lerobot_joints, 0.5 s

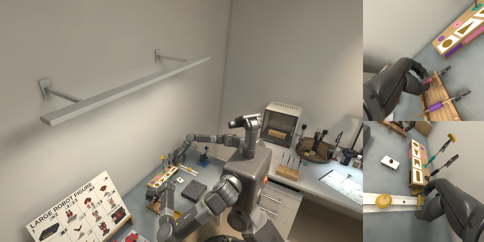R joints 60 36 -62 63 93 -58 -52, 581 -208 804, 1 2 -100, 45 89 2, 53, tips 15 12 124, 23 80 125, 6 81 125, -10 40 66, -22 39 60. L joints 40 43 -59 108 15 -70 59, 505 201 800, 12 7 -99, -99 0 -12, 17, tips 15 -31 125, 24 -63 126, 7 -63 126, -10 -40 66, -21 -39 60. Torso joints 295. Base. Camera -230 941 1961, 50 -72 -48, -82 -57 0
{"right_j1.pos": 59.8, "right_j2.pos": 36.4, "right_j3.pos": -62.1, "right_j4.pos": 62.8, "right_j5.pos": 93.3, "right_j6.pos": -57.7, "right_j7.pos": -52.1, "right_grip.pos": 55, "right_thumb_x.pos": 14.9, "right_thumb_y.pos": 12.5, "right_thumb_z.pos": 124.2, "right_index_x.pos": 23.3, "right_index_y.pos": 80.3, "right_index_z.pos": 125.1, "right_middle_x.pos": 6.3, "right_middle_y.pos": 80.6, "right_middle_z.pos": 125.0, "right_ring_x.pos": -9.8, "right_ring_y.pos": 40.3, "right_ring_z.pos": 66.2, "right_little_x.pos": -21.5, "right_little_y.pos": 38.6, "right_little_z.pos": 59.6, "left_j1.pos": 39.9, "left_j2.pos": 43.2, "left_j3.pos": -58.6, "left_j4.pos": 107.7, "left_j5.pos": 14.5, "left_j6.pos": -70.0, "left_j7.pos": 58.6, "left_grip.pos": 18, "left_thumb_x.pos": 15.2, "left_thumb_y.pos": -30.5, "left_thumb_z.pos": 125.0, "left_index_x.pos": 24.1, "left_index_y.pos": -62.6, "left_index_z.pos": 125.7, "left_middle_x.pos": 6.6, "left_middle_y.pos": -63.5, "left_middle_z.pos": 125.7, "left_ring_x.pos": -9.5, "left_ring_y.pos": -40.1, "left_ring_z.pos": 66.1, "left_little_x.pos": -21.4, "left_little_y.pos": -38.7, "left_little_z.pos": 59.6, "t1.pos": 295.2, "forward.pos": 0.0, "left.pos": 0.0, "turn_left.pos": 0.0}

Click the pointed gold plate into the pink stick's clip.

{"right_j1.pos": 58.7, "right_j2.pos": 35.6, "right_j3.pos": -62.0, "right_j4.pos": 61.5, "right_j5.pos": 93.0, "right_j6.pos": -56.4, "right_j7.pos": -52.7, "right_grip.pos": 54, "right_thumb_x.pos": 14.9, "right_thumb_y.pos": 14.0, "right_thumb_z.pos": 124.2, "right_index_x.pos": 23.3, "right_index_y.pos": 78.8, "right_index_z.pos": 125.1, "right_middle_x.pos": 6.3, "right_middle_y.pos": 79.6, "right_middle_z.pos": 125.0, "right_ring_x.pos": -9.8, "right_ring_y.pos": 40.3, "right_ring_z.pos": 66.3, "right_little_x.pos": -21.4, "right_little_y.pos": 39.2, "right_little_z.pos": 59.3, "left_j1.pos": 38.6, "left_j2.pos": 42.7, "left_j3.pos": -59.0, "left_j4.pos": 106.3, "left_j5.pos": 13.0, "left_j6.pos": -68.4, "left_j7.pos": 59.1, "left_grip.pos": 16, "left_thumb_x.pos": 15.2, "left_thumb_y.pos": -32.6, "left_thumb_z.pos": 125.0, "left_index_x.pos": 24.1, "left_index_y.pos": -60.6, "left_index_z.pos": 125.7, "left_middle_x.pos": 6.6, "left_middle_y.pos": -61.5, "left_middle_z.pos": 125.7, "left_ring_x.pos": -9.6, "left_ring_y.pos": -40.3, "left_ring_z.pos": 65.4, "left_little_x.pos": -21.2, "left_little_y.pos": -38.7, "left_little_z.pos": 59.7, "t1.pos": 295.2, "forward.pos": 0.0, "left.pos": 0.1, "turn_left.pos": 0.0}
